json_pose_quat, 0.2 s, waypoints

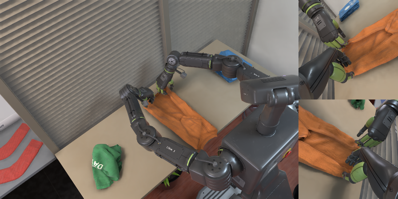R 618 -46 65, 0 -24 -97, 14 96 -24, 28, tips 15 25 124, 21 69 125, 4 69 125, -13 69 121, -27 71 110. L 628 94 61, 1 0 -100, -13 99 0, 24, tips 15 -27 125, 21 -66 125, 4 -66 126, -13 -67 121, -28 -69 109. Base. Camera -163 561 1290, 52 -31 -79, -63 -76 -12
{"right": {"position": [0.618, -0.046, 0.065], "rotation": [0.010, 0.067, 0.990, -0.122], "gripper": 0.028, "thumb": [0.015, 0.025, 0.124], "index": [0.021, 0.069, 0.125], "middle": [0.004, 0.069, 0.125], "ring": [-0.013, 0.069, 0.121], "little": [-0.027, 0.071, 0.110]}, "left": {"position": [0.628, 0.094, 0.061], "rotation": [0.003, -0.063, 0.998, 0.000], "gripper": 0.024, "thumb": [0.015, -0.027, 0.125], "index": [0.021, -0.066, 0.125], "middle": [0.004, -0.066, 0.126], "ring": [-0.013, -0.067, 0.121], "little": [-0.028, -0.069, 0.109]}, "base": [0.000, 0.000, 0.000]}

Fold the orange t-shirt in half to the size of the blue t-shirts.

{"right": {"position": [0.603, -0.075, 0.078], "rotation": [0.003, 0.122, 0.991, -0.053], "gripper": 0.030, "index": [0.021, 0.070, 0.125]}, "left": {"position": [0.629, 0.066, 0.045], "rotation": [0.003, -0.046, 0.999, -0.001], "gripper": 0.023}}
